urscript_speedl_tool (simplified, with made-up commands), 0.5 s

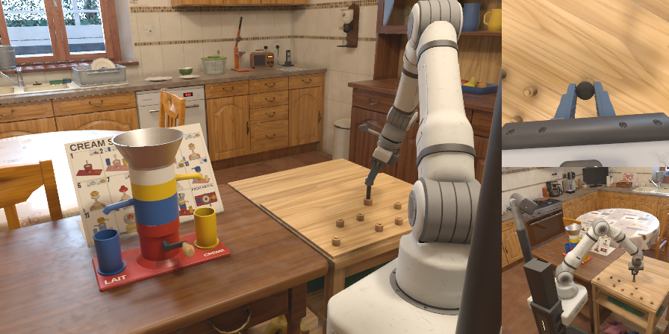R 367 486 1219, -30 94 16, 47 0 88, 25. Base. Camera 582, -1 33 94, 100 3 0

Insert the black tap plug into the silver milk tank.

speedl(in_tool([0.024, -0.005, -0.049, 0.00, 0.00, 0.00]), a=5)
rq_move(253)
set_base([0.000, 0.000, 0.000])
